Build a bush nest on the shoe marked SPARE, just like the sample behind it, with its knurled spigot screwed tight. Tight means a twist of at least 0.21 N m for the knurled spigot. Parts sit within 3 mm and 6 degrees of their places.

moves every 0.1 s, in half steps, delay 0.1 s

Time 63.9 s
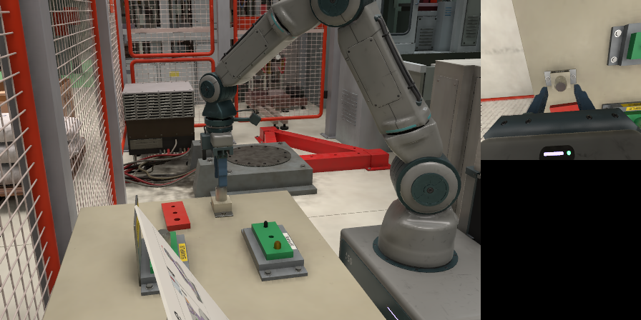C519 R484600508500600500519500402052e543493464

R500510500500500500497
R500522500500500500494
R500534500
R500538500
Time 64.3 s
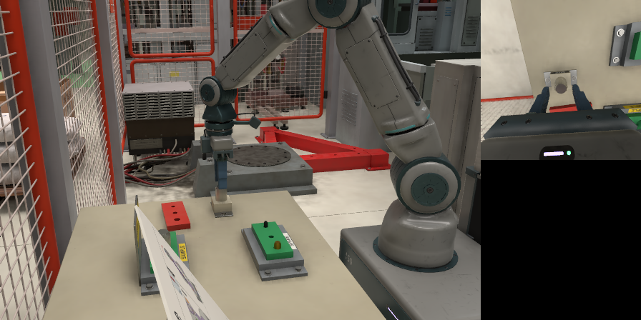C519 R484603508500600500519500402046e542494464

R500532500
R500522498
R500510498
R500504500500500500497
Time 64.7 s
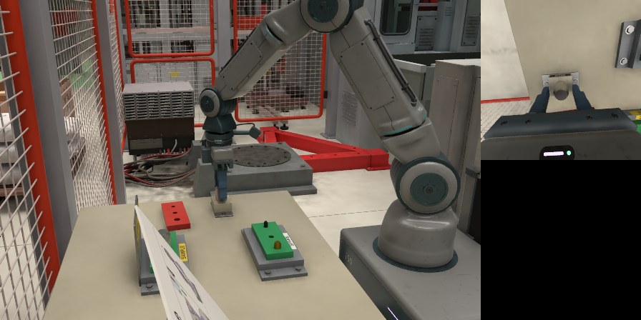C519 R484608508500600500519500402046e539496465

R500500500500500500497
R500500500500500500460
R500498500500500500460
R500500500500500500490
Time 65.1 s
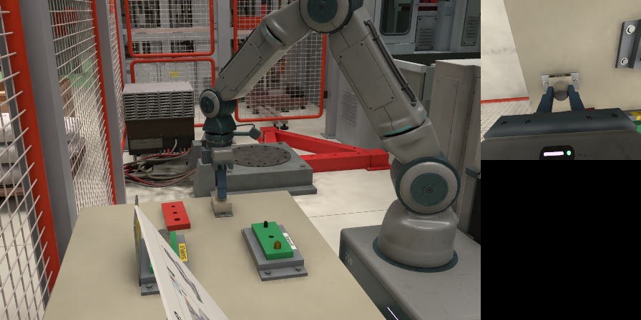C519 R484609508500600500519500402028e539496466

R500500500500500500490
R500500500500500500490
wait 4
R500484500
R500468500
R502458500500498502500
R505460493500492500500
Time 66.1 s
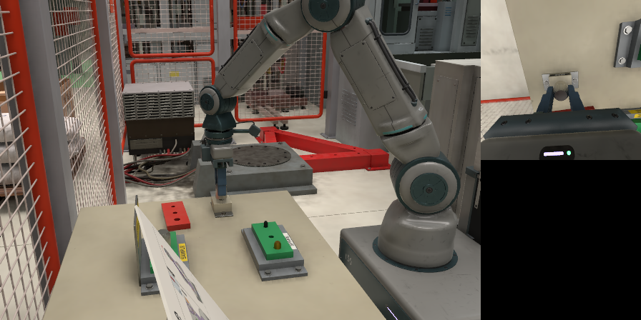C519 R484606508500600500519500402028e540495465

R513460475500478500500
R524458452500464500500
R540454428500448500500
R547454412500438500500
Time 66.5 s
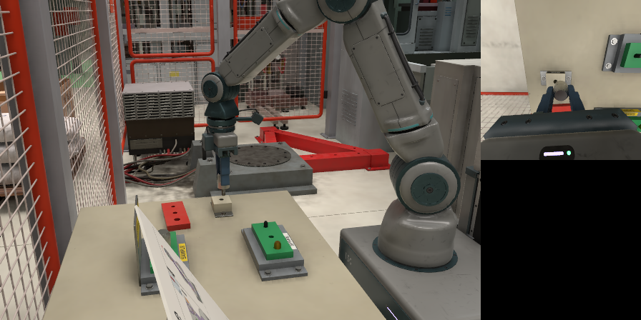C519 R487598504500600500532500405028e548491462

R549458404500432500500
R550462401500432500500
R550468401498432498500
R552476399498432498500
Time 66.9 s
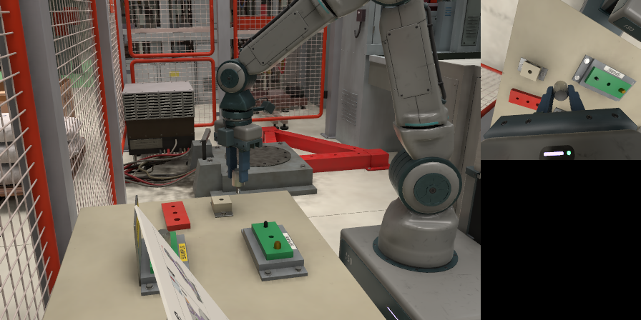C519 R496589485499600501570501429028e566485457

R551488397500432498500
R551498397500432500500
R545516406498436500500
R538534420498442500500
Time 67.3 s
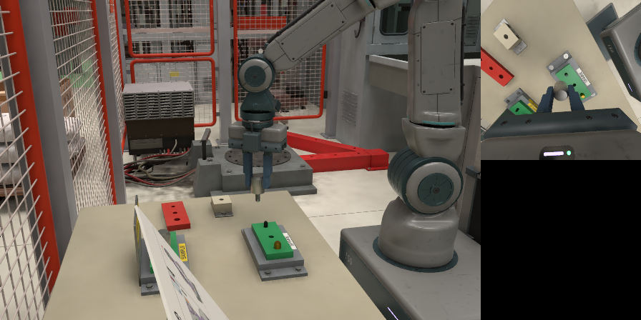C519 R506587465500600501595500469028e581482454

R524546448500458498500
R511546475500474500500
R501536496498488500500
R500524500
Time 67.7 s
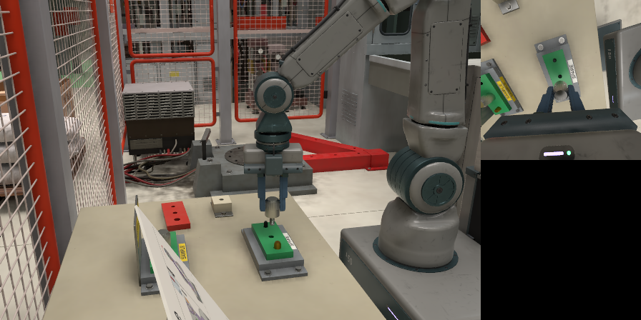C519 R512595453500600501600500500028e581482453

R500514500
hold
hold
hold
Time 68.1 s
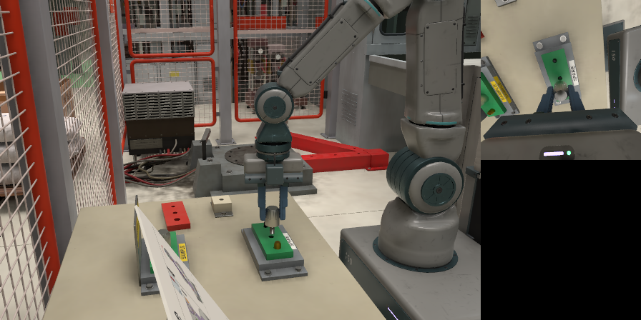C519 R512598453500600500600500502028e579483453

hold
R500500500
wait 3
R498500509
R497502515
R497506513
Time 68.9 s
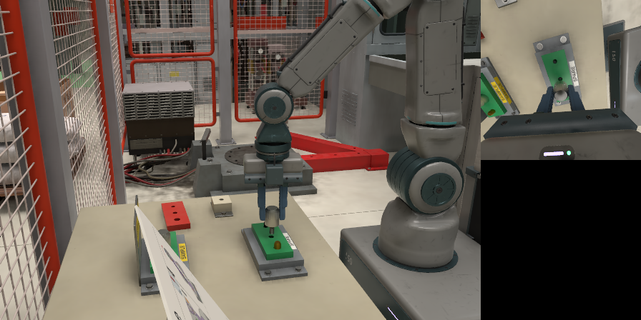C519 R511599454500600500600500502028e579483453

R499510504
R500516500
R500522500
R500526502
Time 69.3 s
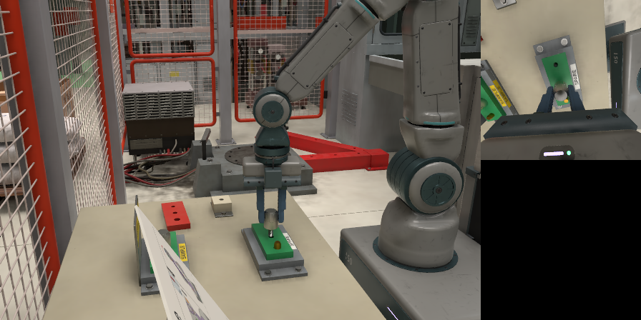C519 R511601455500600500600500501028e576483453

R502526502
R502516500
hold
R500508500
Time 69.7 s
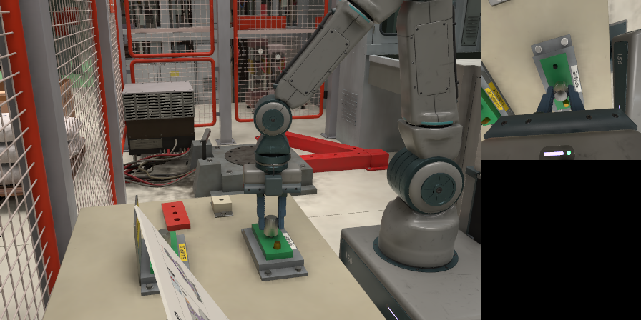C519 R511605455499600500600501501028e573483453

hold
hold
R500508500500534500500
R500508500502572500500
R500508500502598498500
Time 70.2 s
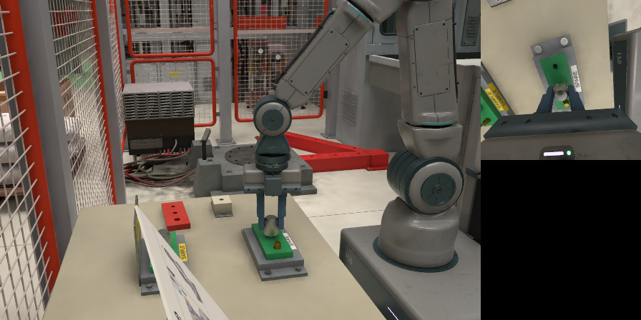C519 R511605455499600500600501495028e573483453

R500508500500608498500
R502508500500614498500
R502508500500614500500
R502508500500614500500
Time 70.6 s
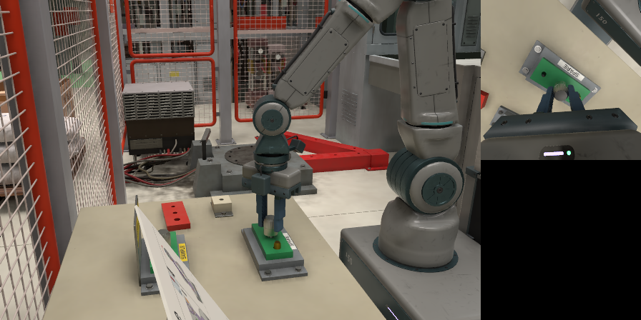C519 R511605455500600500572500430028e573483452

R502508502500614498500
R502508500500614498500
R502508500500614498500
R502508500500614498500
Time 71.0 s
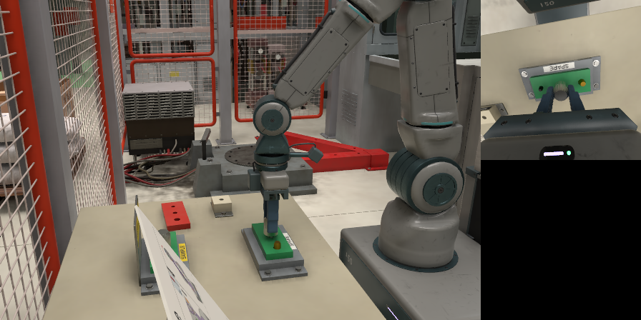C519 R511605455499600500502500400028e573483452

R500506502500614500500
R500504502500612500500
R498504500502612500500
R498504500502614498500
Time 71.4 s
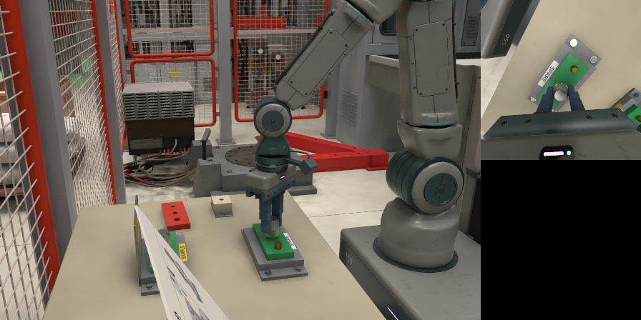C519 R511605455500600500431500428028e573483452

R498504500502614498500
R498504500502614500500
R498502500502614500500
R498502500502614500500
